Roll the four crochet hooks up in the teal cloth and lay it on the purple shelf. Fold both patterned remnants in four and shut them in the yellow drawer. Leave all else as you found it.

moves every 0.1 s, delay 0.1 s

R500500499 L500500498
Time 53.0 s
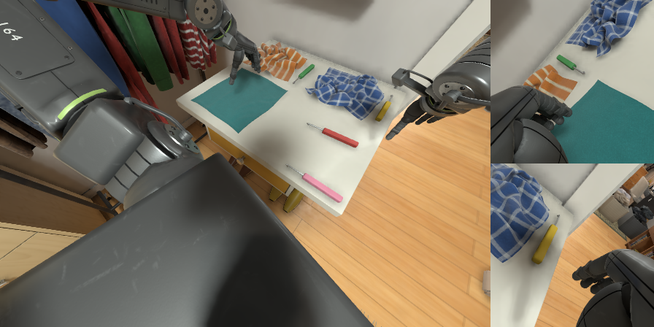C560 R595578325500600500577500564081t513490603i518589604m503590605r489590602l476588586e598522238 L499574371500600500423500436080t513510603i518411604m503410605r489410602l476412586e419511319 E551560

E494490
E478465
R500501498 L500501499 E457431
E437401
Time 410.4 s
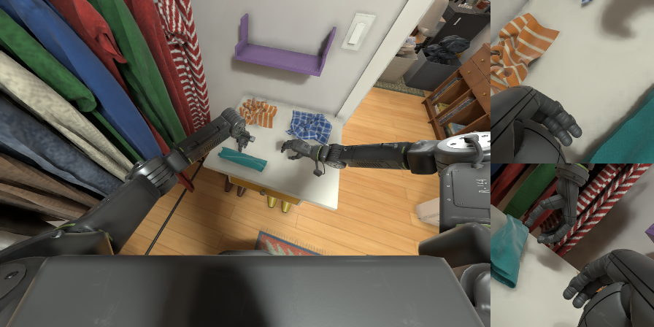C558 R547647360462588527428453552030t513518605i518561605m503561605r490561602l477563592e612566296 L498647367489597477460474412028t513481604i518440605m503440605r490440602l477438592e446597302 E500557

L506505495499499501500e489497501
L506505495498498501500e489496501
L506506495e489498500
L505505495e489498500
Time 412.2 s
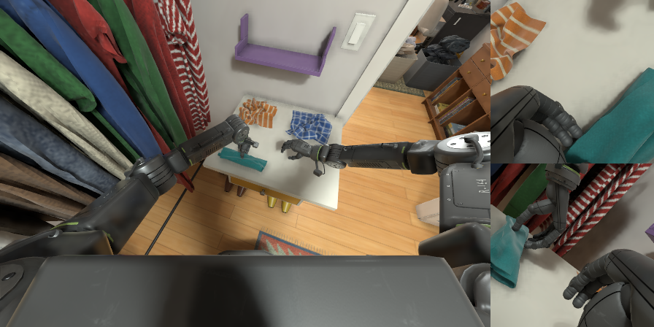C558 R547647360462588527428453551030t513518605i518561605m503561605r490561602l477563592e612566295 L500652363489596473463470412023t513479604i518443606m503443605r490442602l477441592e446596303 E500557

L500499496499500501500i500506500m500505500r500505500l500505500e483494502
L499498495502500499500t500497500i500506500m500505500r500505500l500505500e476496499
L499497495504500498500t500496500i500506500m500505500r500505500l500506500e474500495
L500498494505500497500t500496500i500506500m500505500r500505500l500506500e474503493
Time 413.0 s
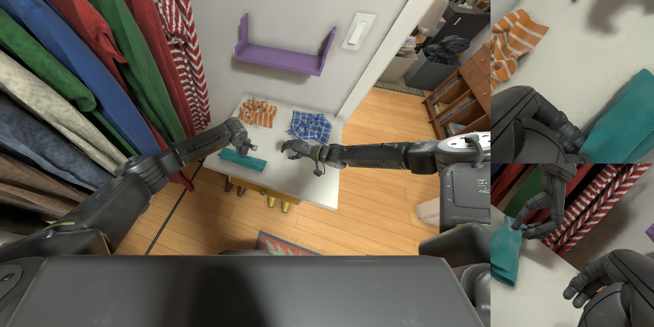C558 R547647360462588527428453551030t513518605i518561605m503561605r490561602l477563592e612566295 L500651360491597478462476410002t513470604i518456606m503454606r489454602l476454592e440596302 E500557

L501500498502500499500t500495500m500506500r500506500
L501501499t500493500
Lt500492499m500503499
Lt501493498i499502499m501503498
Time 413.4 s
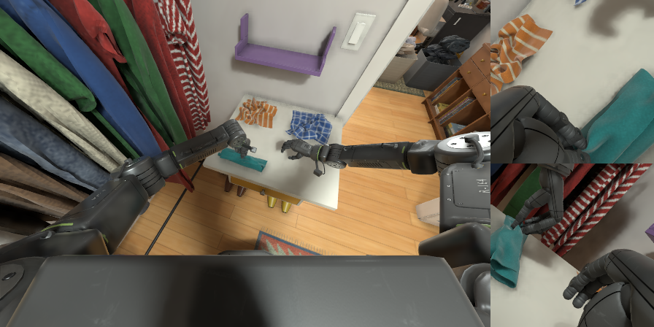C558 R547647360462588527428453551030t513518605i518561605m503561605r490561602l477563592e612566296 L500650360492598481462480410000t512469606i518458605m503460606r489461603l476460592e438596301 E500557

Lt501488496i499506498m501504498
Lt502484494i499509497m501506497
Lt502483494
hold
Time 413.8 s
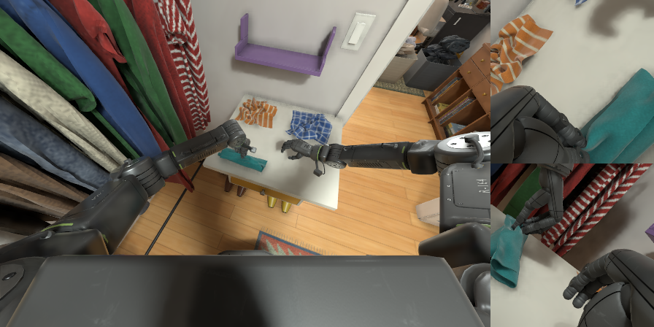C558 R547647360462588527428453551030t513518605i518561605m503561605r490561602l477563592e612566296 L500650360492598481462480410000t513468605i519457606m503460606r489462602l476460592e438596301 E500557

hold
hold
hold
hold
L501501500
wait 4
L501499498501500500500
L500497497503500499500
L499495495506500498500
L499494494509500496500
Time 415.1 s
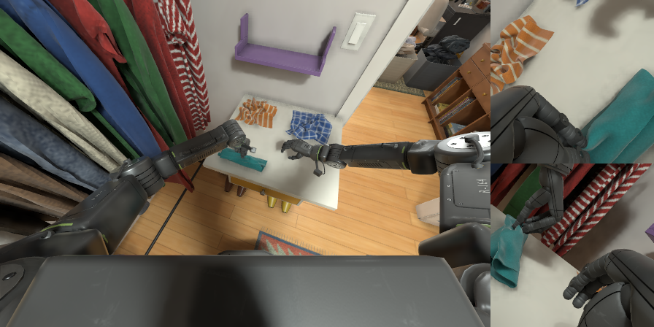C558 R547647360462588527428453552030t513518605i518561605m503561605r490561602l477563592e612566295 L499650360493598483462481409000t513468605i519457606m503460606r489462602l476460592e437596301 E500557

L499493492510500496500
L498494491510500496500
L498495490509500496500
L497496489509500496500
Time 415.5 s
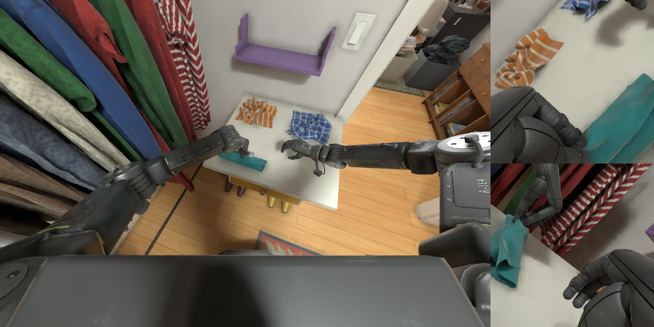C558 R547647360462588527428453551030t513518605i518561605m503561605r490561602l477563592e612566296 L499647358497600494461493408000t513468605i519457606m503460606r489462602l476460592e432598298 E500557

L497497489509500496500
L498498488509500496500
L497500488509500496500
L498502488509500496500
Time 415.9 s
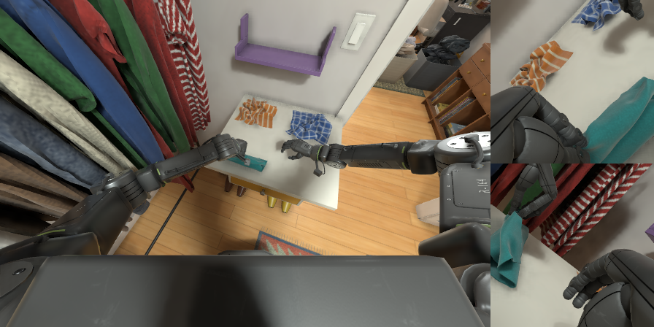C558 R547647360462588527428453551030t513518605i518561605m503561605r490561602l477563592e612566296 L497645355502600505462505408000t513467605i519457606m503460606r489462602l476460592e426601293 E500557

L497503489509500496500
L498505489508500497500e476503481
L497506489508500497500e477502480
L498506489508500497500e478503480
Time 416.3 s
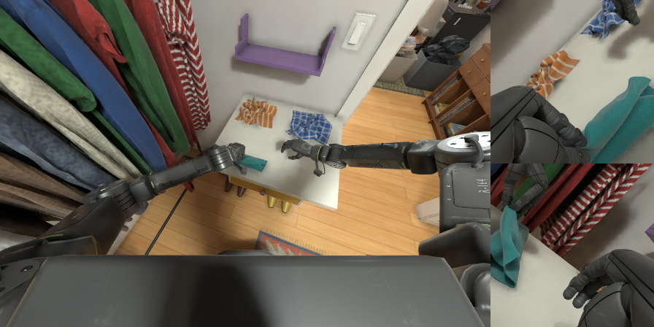C558 R547647360462588527428453551030t513518605i518561605m503561605r490561602l477563592e612566296 L496646352506599516462517409000t513467605i519457606m503460606r489462602l476460592e422604287 E500557

L498507490508500497500
L499507491507500497500
L499508493507500497500
L499508493506500497500
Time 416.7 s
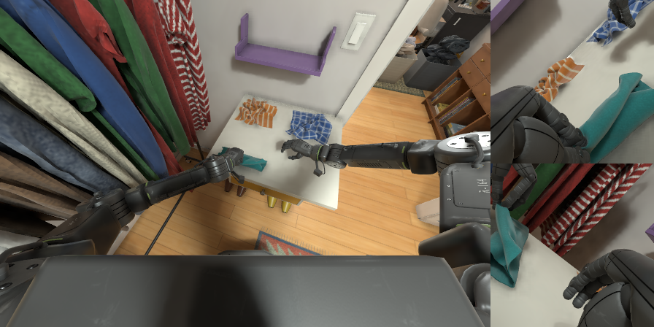C558 R547646360462588527428453551030t513518605i518561605m503561605r490561602l477563592e613566296 L495648349510596525463527411000t513467605i519457606m503460606r489462602l476460592e419607282 E500557

L499508494505500498500
L500506495504500498500
L501504497
hold
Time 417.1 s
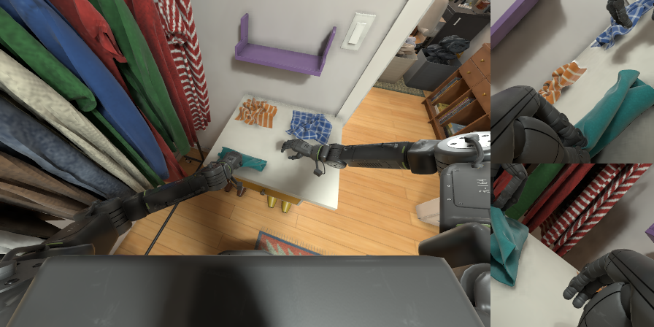C558 R547646360462588527428453551030t513518605i518561605m503561605r490561602l477563592e613566296 L495650347513594531464534413000t513467605i519457606m503460606r489462602l476460592e418609278 E500557

hold
hold
L502501500498499501500t501484494
L502500502496498502500t501488496i498506498m500502498r500498500l500498500
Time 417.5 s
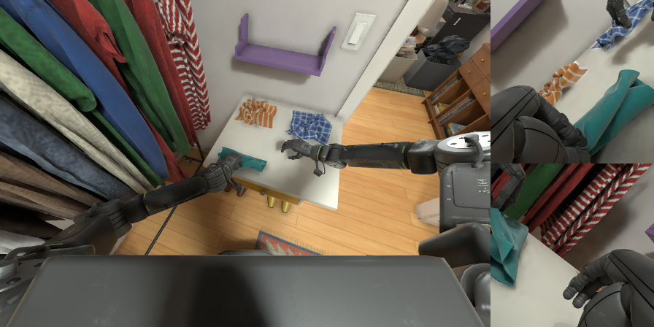C558 R547646360462588527428453551030t513518605i518561605m503561605r490561602l477563592e612566296 L495650347513594532464534413000t513467605i519457606m503460606r489462602l476460592e418610277 E500557

L503500504493497503500t500497498i499499499m500496499r500493500l500493500
L504500505492497504500t500502499i499495499m500492499r500490500l501492500
L503500505492497504500t500503499i500494499m500491499l500493500
L503500503493497503500t501503500i500493499m500493500r500495500l500495500
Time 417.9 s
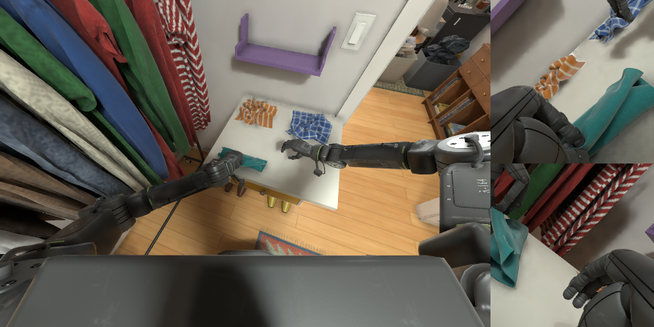C558 R547646360462588527428453551030t513518605i518561605m503561605r490561602l477563592e613566296 L495650348509596525466526410000t512468604i518455606m503455605r489454602l477453592e420609280 E500557

Lt500502500i500496500m500497500
Li500499500l500498500
Li500501500m500501500
hold
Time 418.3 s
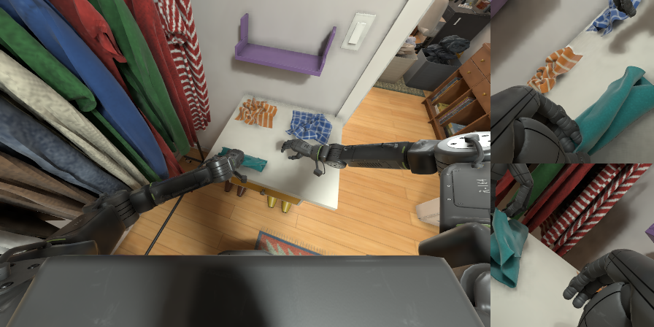C558 R547646360462588527428453551030t513518605i518561605m503561605r490561602l477563592e612566296 L495650348507598520468521408007t512470604i518450605m503451605r489451602l477449592e422608283 E500557

Lt500499500i500499500m500499500r500502500l500501500
Lt501494499i500502500m500501500r500504500l500504500
L502501500t501490497i500504499m500502499
L503501500499499500500t501489496i500506498m500503499r500503500
L505501499499498501500t500494498i500504499r500502500l501502500
L508501498498497501500t500497499i500502499m500501500
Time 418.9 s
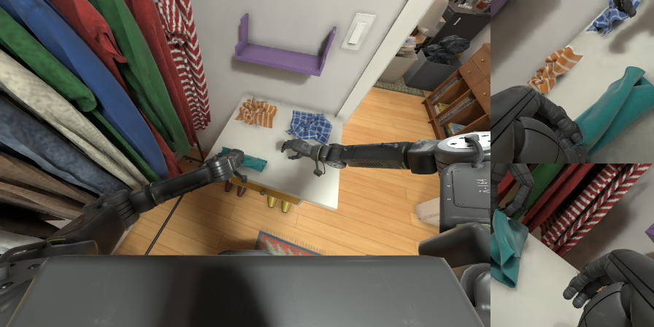C558 R547646360462588527428453551030t513518605i518561605m503561605r490561602l477563592e613566296 L496650349507598520468521408000t513464603i518452605m503452605r489455602l476453592e422608283 E500557

L509501498498497501500t500499500i499501500l500501500
L510501498497496501500t500501500
L510501499497496501500
L510501499498496501500t500502501i500501500r500501500l500501500
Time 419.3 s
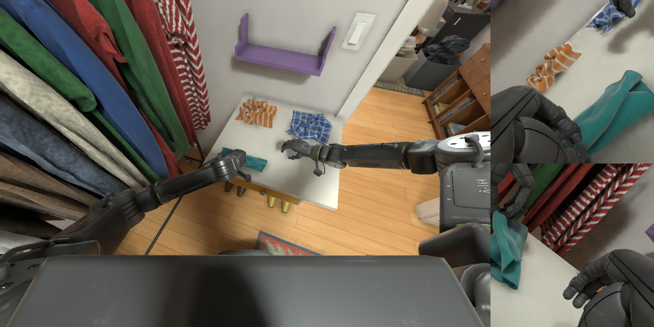C558 R547646360462588527428453551030t513518605i518561605m503561605r490561602l477563592e612566296 L498650348505598517472518406000t513465603i517452605m503453605r489456602l477454592e427609284 E500557

L510501499498496501500i500499500m500499500
L510501498498496501500
L510501498497496501500
L510501499497497501500
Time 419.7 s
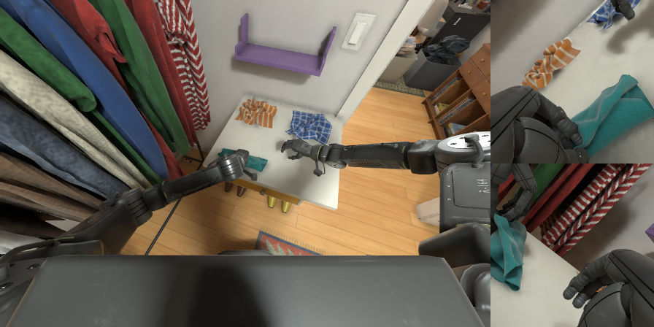C558 R547646360462588527428453551030t513518605i518561605m503561605r490561602l477563592e612566296 L501650348504599514476515404002t513466604i517452605m503452605r489457602l477455592e431610285 E500557

L510501499497497501500t500501500
L510501499
L510501499498497500500e496497502
L510501499498497500500
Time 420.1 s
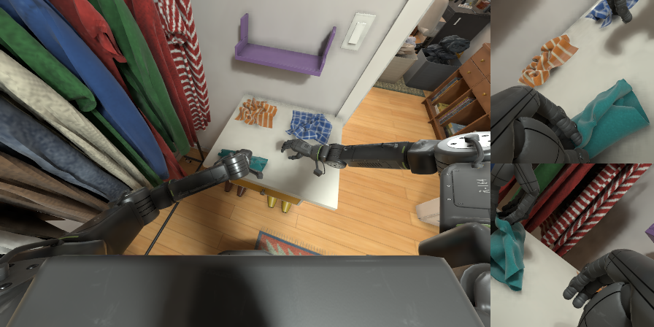C558 R547646360462588527428453552030t513518605i518561605m503561605r490561602l477563592e612566296 L504650348502599512479512403003t513467604i517451605m503452605r489457602l477455592e434610286 E500557

L510501499497497500500
L510501500497498501500
L510501500497498501500
L510501499
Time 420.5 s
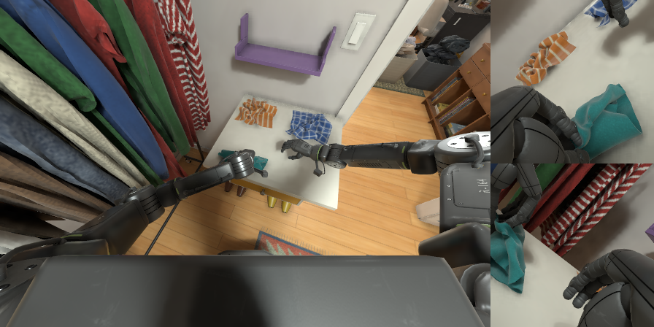C558 R547646360462588527428453552030t513518605i518561605m503561605r490561602l477563592e612566296 L507650347502600508482509402003t513467604i517451605m503452605r489457602l477455592e437610288 E500557

L509501499498499500500
L509502499
L510502499498500501500
L510502498
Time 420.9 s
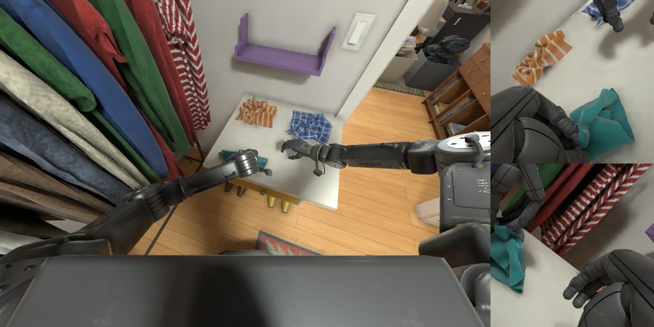C558 R547646360462588527428453551030t513518605i518561605m503561605r490561602l477563592e612566296 L510650347501600506483506402003t513468604i517451605m503452605r489457602l477455592e441610289 E500557

L510501498
L508501499499500500500
hold
hold
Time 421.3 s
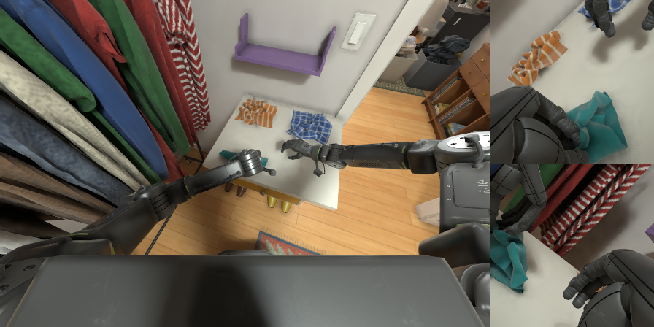C558 R547646360462588527428453552030t513518605i518561605m503561605r490561602l477563592e612566296 L512650347501600505483505402003t513468604i517451605m503452605r489457602l477455592e443610290 E500557

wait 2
Lt500496499i500503499m500501500
Lt501491497i500505498m500503499
Lt501489496i500506498
hold
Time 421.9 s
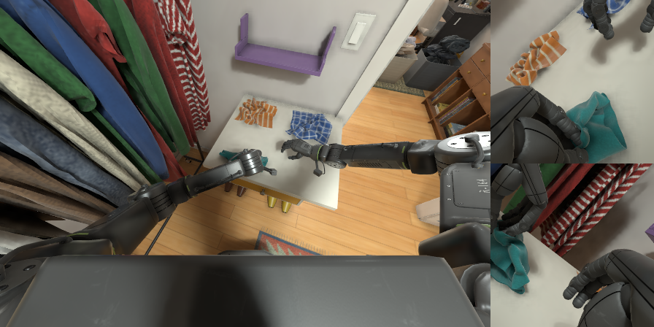C558 R547646360462588527428453551030t513518605i518561605m503561605r490561602l477563592e612566296 L513650347501600504483504402000t513465603i517453605m503453604r489457602l477455592e444610290 E500557

hold
hold
hold
hold
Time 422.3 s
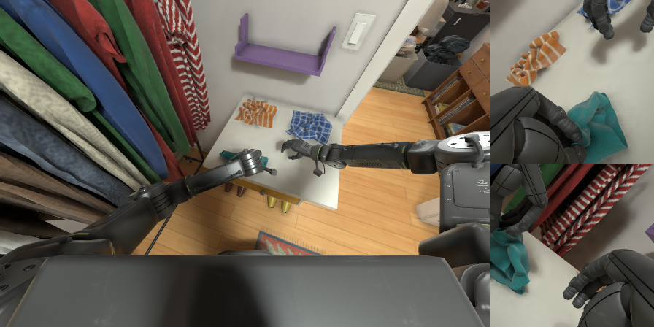C558 R547646360462588527428453551030t513518605i518561605m503561605r490561602l477563592e612566296 L513650347501600504483504402000t513464603i517453605m503453604r489457602l477455592e444610290 E500557

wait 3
L500501499
L498501499501501500500
L494501499502502500500
L492500500503502500500
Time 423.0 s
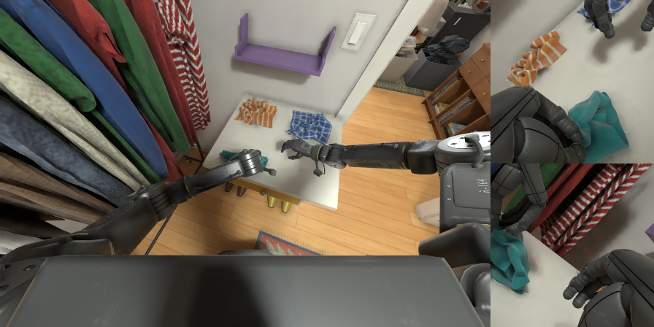C558 R547646360462588527428453551030t513518605i518561605m503561605r490561602l477563592e612566296 L512650347501600505483505402000t513463603i517453605m503453604r489457602l477455592e443610290 E500557

L490500500503502499500
L490500500504503499500
L490500499504503499500
L490500499505503499500
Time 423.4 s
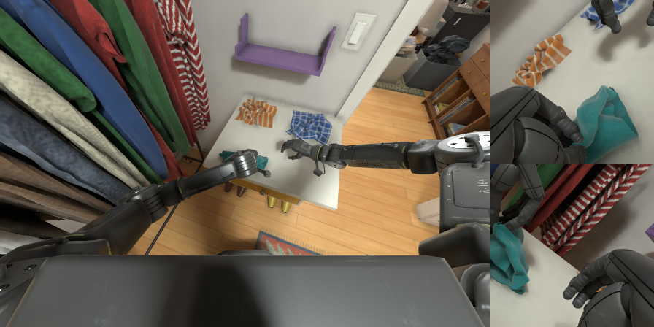C558 R547646360462588527428453551030t513518605i518561605m503561605r490561602l477563592e612566296 L509650347502600509480509403000t513463603i517452605m503454604r489457602l477455592e439610288 E500557

L489501499505503499500
L489502498506503499500
L489502498506503499500
L490502498506504498500
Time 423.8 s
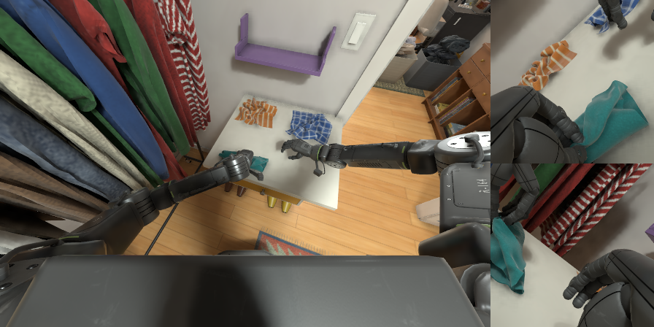C558 R547646360462588527428453551030t513518605i518561605m503561605r490561602l477563592e612566296 L505650347504599515476516404000t513463603i517452605m503454604r489457602l477455592e433611286 E500557

L490502498506504498500
L490503498506504498500
L492502497506503499500
L494502498505502499500
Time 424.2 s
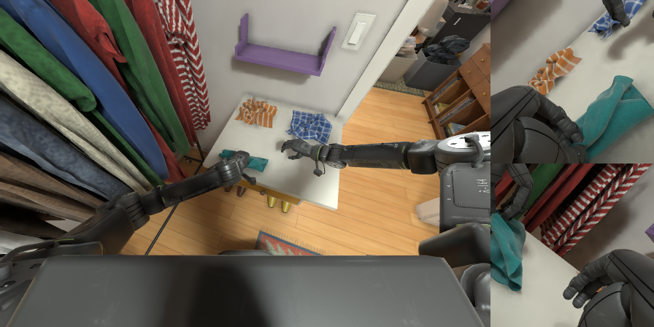C558 R547646360462588527428453551030t513518605i518561605m503561605r490561602l477563592e612566296 L501650347507597522472523407000t513463603i517452605m503454604r489457602l477455592e428611283 E500557

L497501498
hold
hold
L501501500
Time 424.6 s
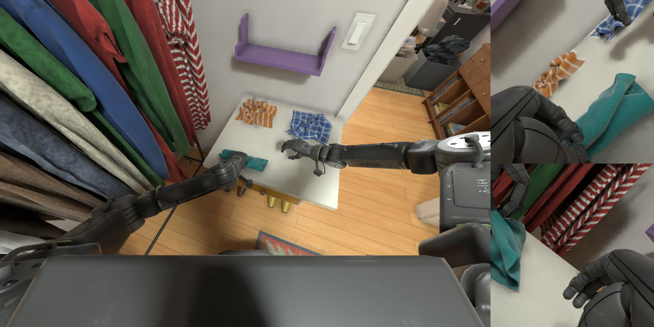C558 R547646360462588527428453551030t513518605i518561605m503561605r490561602l477563592e612566296 L499650347508596525471526408000t513463603i517452605m503454604r489457602l477455592e425611281 E500557

Le486493499
hold
hold
hold
hold
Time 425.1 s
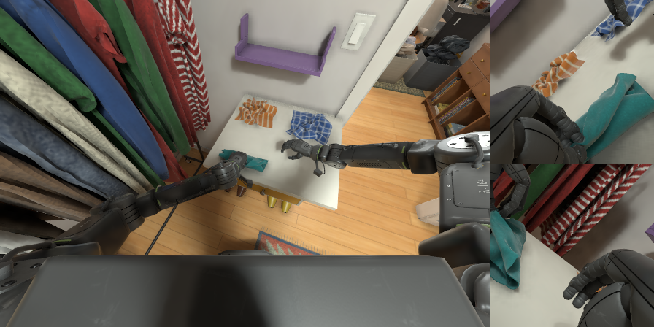C558 R547646360462588527428453551030t513518605i518561605m503561605r490561602l477563592e612566296 L499650347508596525471526408000t513463603i517452605m503454604r489457602l477455592e425610281 E500557

hold
R499500501499503499500t500495500i500505500m500505500r500506500l500505500 L501501499500501500500
R496500501497506497500t500494500i500506500m500506500l500506500
R493500502495509495500 L500501499500502500500
R489500503494511494500
R485499500493510494500e505552471 L499501500501502500500
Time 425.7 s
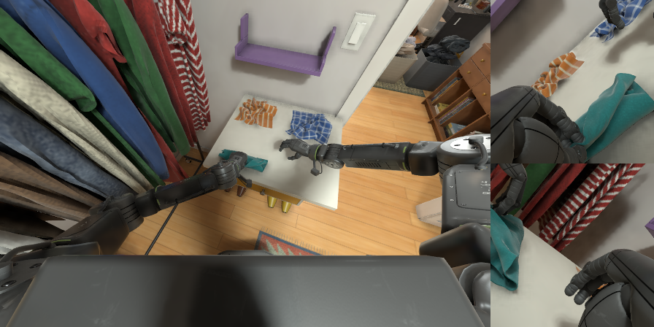C558 R546646360466590527430457557040t513513605i518566605m503566605r490566602l477568592e613567294 L499650347508596525470526408000t513463603i517452605m503454604r489457602l477455592e424610281 E500557

R489498498492510494500e501565464
R497497500492511494500e494561469 L499501499501502500500
R498498502492513493500 L500502499
R492497503492514492500 L499502500501502500500
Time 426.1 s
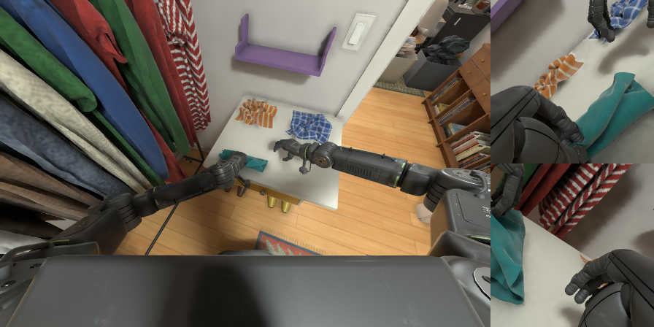C558 R540646359477595520436470571042t513512605i518567605m503566605r490566602l477568592e615586282 L498650347509596526468527409000t513463603i517452605m503454604r489457602l477455592e423609281 E500557

R487497503492515492500 L499502500501502500500
R486497502492516492500 L499501500501503499500
R485498500491516493500 L499501499
R485500499490516494500 L499501499500503500500
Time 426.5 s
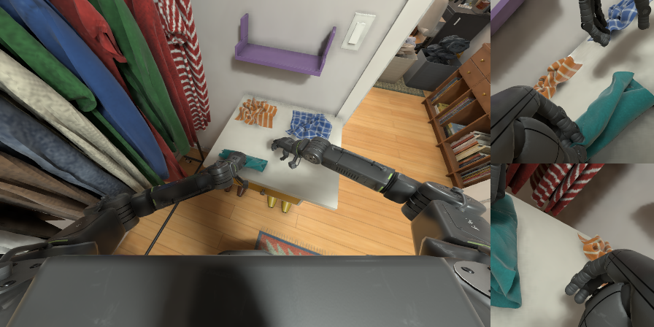C558 R536645359490599513448484584042t513512605i518567605m503566605r490566602l477569592e610593283 L498651347510596526466528410000t513463603i517452605m503454604r489457602l477455592e422609281 E500557

R484502498490515495500
R484503497489515496500 L499501500501502500500
R484503497489515496500 L499501500501502500500
R484503497489515496500 L499501500501503500500
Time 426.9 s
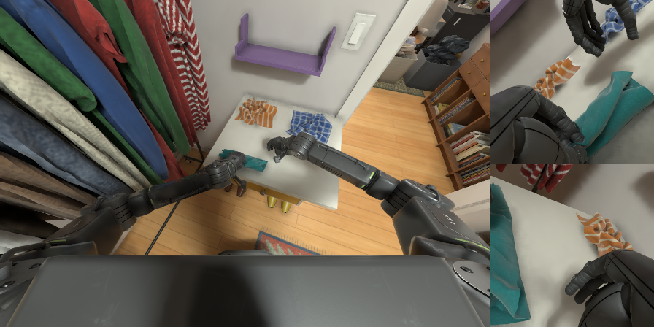C558 R531645359497600503462496592042t513512605i518567605m503566605r490566602l477569592e604596287 L497651347511596526463528411000t513463603i517452605m503454604r489457602l477455592e421608281 E500557

R484503496489516496500
R485503496489515496500 L499501499501502500500
R488505497491512497500 L499502499501502499500
R492507498493508498500e471499518 L499502499501503499500
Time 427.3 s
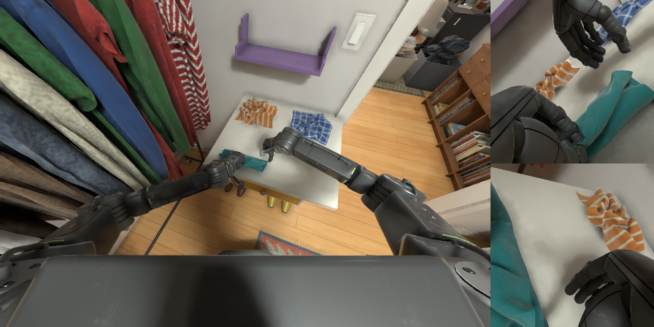C558 R526646357501599490480510597042t513512605i518567605m503566605r490566602l477569592e595599292 L497650347512596527461529413000t513463603i517452605m503454604r489457602l477455592e420608281 E500557

R495510499e478496516 L499501500
R498511499497502500500e482496514 L500501500500503500500
R498512499e483499511 L500501499
R499511499498500500500 L499501499501502500500
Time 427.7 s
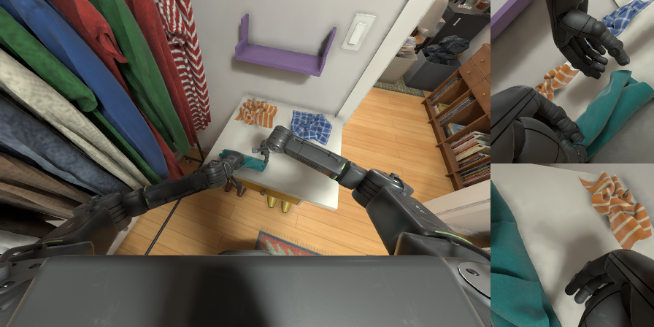C558 R523649357502599483487517598042t513512605i518567605m503566605r490566602l477569592e591598295 L496651347513595527459531414000t513463603i517452605m503454604r489457602l477455592e418607280 E500557

R499510499 L499501499501502500500
R499508499 L499501499501502500500
R500506499
hold
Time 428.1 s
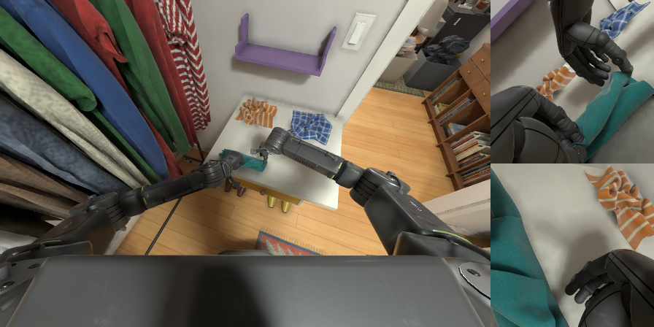C558 R522652357502598481488519597042t513512605i518567605m503566605r490566602l477569592e589598295 L495651347514595528456531416000t513463603i517452605m503454604r489457602l477455592e417606280 E500557

L502501500
hold
hold
hold
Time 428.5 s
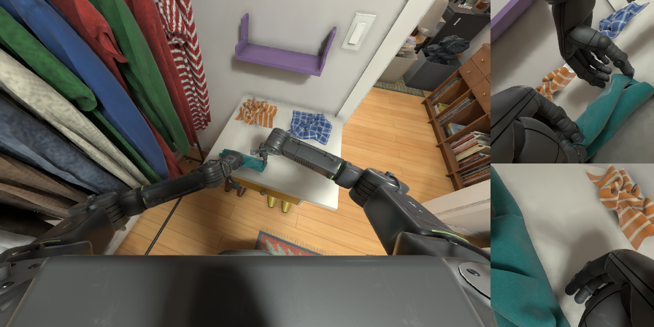C558 R522652357502598481487519597042t513512605i518567605m503566605r490566602l477569592e589599295 L495651347514595528456531416000t513463603i517452605m503454604r489457602l477455592e417606280 E500557

hold
hold
R502501498
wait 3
R501501498498500500500
R502501496497500500500
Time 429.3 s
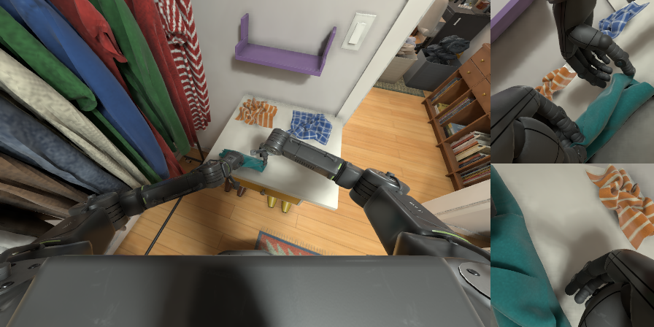C558 R522652356502598481487519597042t513512605i518567605m503566605r490566602l477569592e589599295 L495651347514595528456531416000t513463603i517452605m503454604r489457602l477455592e417606280 E500557

R503501495496500500500
R504501494495500499500e488494511
R505501493493500499500e489491513
R505500493493500499500e489490513
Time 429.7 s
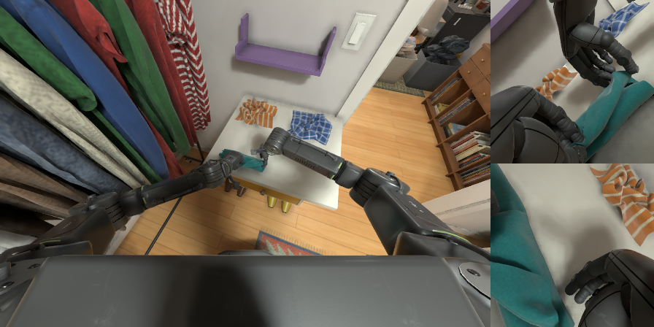C558 R523652355502597477488523597042t513512605i518567605m503566605r490566602l477569592e589598296 L495651347514595528456531416000t513463603i517452605m503454604r489457602l477455592e417606280 E500557

R503500493494500500500e488491513
R501500493496500500500e488492512
R500499494496500500500e488493512
R500499494e487493512
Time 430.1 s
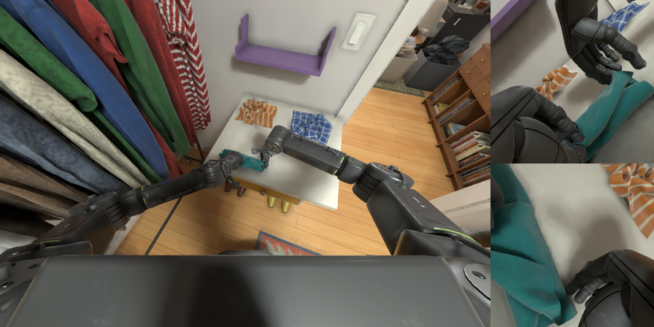C558 R523652352503595470488530595042t513512605i518567605m503566605r490566602l477569592e590595298 L495651347514595528456531416000t513463603i517452605m503454604r489457602l477455592e417606280 E500557

R500498495497501500500e487493512 L501501499
R499499495e487493511
R498498496499502500500e486494511
R497497497501504500500e485494511
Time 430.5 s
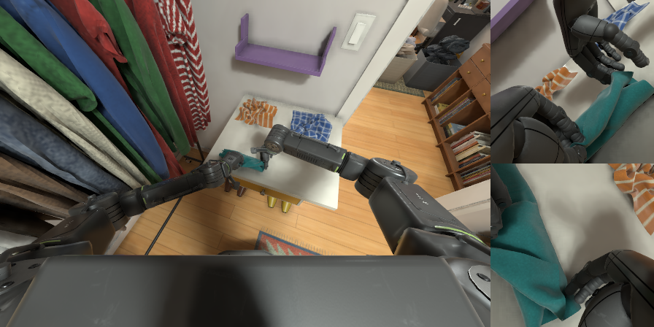C558 R523652351503594467489533594042t513512605i518567605m503566605r490566602l477569592e591592300 L495651347514595528456531416000t513463603i517452605m503454604r489457602l477455592e417606280 E500557

R496497498502505500500e485494512
R496497498502505500500e484494512
R496497499502505500500e484494512
R496497499502504500500e483494511
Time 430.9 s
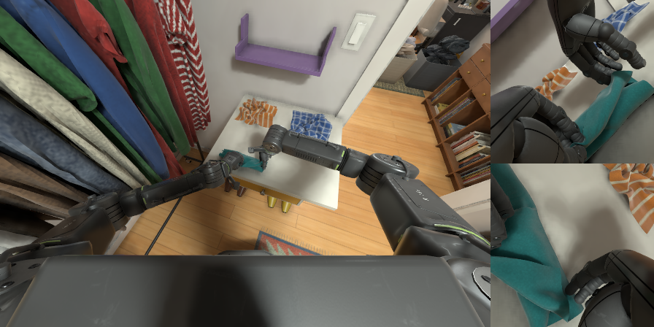C558 R521650350502595469494532595042t513512605i518567605m503566605r490566602l477569592e590589302 L495651347514595528456531416000t513463603i517452605m503454604r489457602l477455592e417606280 E500557

R495498499502504500500e483494511
R495498499503504501500e483494511
R495499500503504501500e482494512
R496498500503504500500e482494512
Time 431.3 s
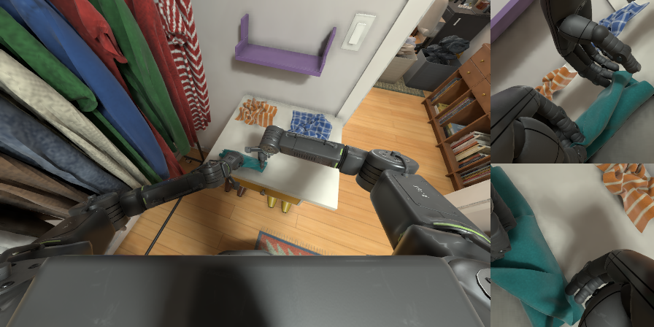C558 R519650350500596471498529596042t513512605i518567605m503566605r490566602l477569592e590588303 L495651347514595528456531416000t513463603i517452605m503454604r489457602l477455592e417606280 E500557

R496499500502503500500e482494512
R498499500502503500500e482494511
R499500499
hold
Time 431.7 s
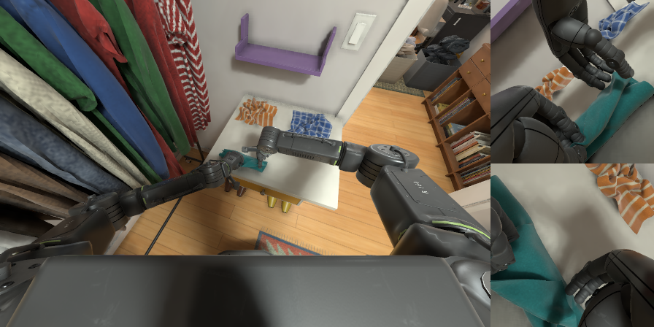C558 R517649350499596474502526596042t513512605i518567605m503566605r490566602l477569592e589585305 L495651347514595528456531416000t513463603i517452605m503454604r489457602l477455592e417606280 E500557

hold
hold
R503502500
R504502501499500500500e485495509
R506503501498501500500e485493510
